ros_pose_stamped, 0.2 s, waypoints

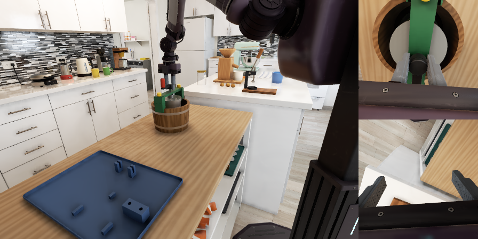R 374 -36 434, 0 0 -100, 0 100 0, 110. L 471 491 224, -1 1 -100, -53 -85 0, 27. Base. Camera -503 495 440, 92 -4 -38, -6 -100 -3
right_pose: {position: {x: 0.3738, y: -0.0361, z: 0.4341}, orientation: {x: 0.000, y: -1.000, z: 0.001, w: 0.001}}
right_gripper: {position: 0.1100}
left_pose: {position: {x: 0.4714, y: 0.4907, z: 0.2237}, orientation: {x: -0.961, y: 0.276, z: 0.008, w: 0.004}}
left_gripper: {position: 0.0272}
base: {forward: 0.0000, left: 0.0000, turn_left: 0.000}

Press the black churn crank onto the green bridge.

right_pose: {position: {x: 0.3739, y: -0.0361, z: 0.4339}, orientation: {x: 0.000, y: -1.000, z: 0.000, w: 0.001}}
left_pose: {position: {x: 0.4714, y: 0.4901, z: 0.2254}, orientation: {x: -0.961, y: 0.276, z: 0.007, w: 0.004}}
left_gripper: {position: 0.0000}
base: {forward: 0.0000, left: -0.0001, turn_left: 0.000}
